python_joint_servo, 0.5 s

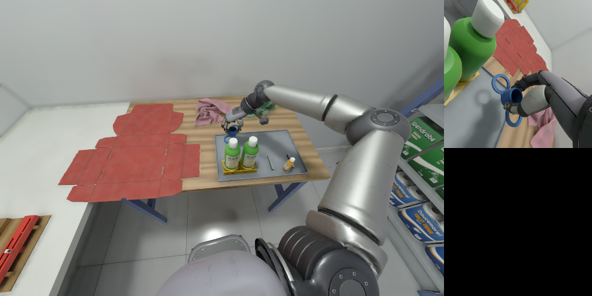R joints 116 52 54 88 -41 -54 -62, 525 -159 113, 0 0 -100, 24 97 0, 27, tips 13 18 105, 20 57 105, 5 58 105, -8 35 48. Torso joints 709. Base. Camera 122 -19 573, 57 -14 -81, -23 -97 0
arm.servo_j([2.024, 0.914, 0.948, 1.529, -0.708, -0.951, -1.082])
arm.gripper.move(0.027)
arm.move_thumb(0.013, 0.018, 0.105)
arm.move_index(0.020, 0.057, 0.105)
arm.move_middle(0.005, 0.058, 0.105)
arm.move_ring(-0.008, 0.035, 0.048)
torso.move(0.709)
base.move(0.000, 0.000, 0.000)

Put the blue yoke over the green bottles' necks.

arm.servo_j([2.421, 1.022, 0.737, 1.810, -0.945, -0.812, -0.419])
arm.gripper.move(0.012)
arm.move_thumb(0.014, 0.036, 0.101)
arm.move_index(0.019, 0.048, 0.103)
arm.move_middle(0.004, 0.049, 0.102)
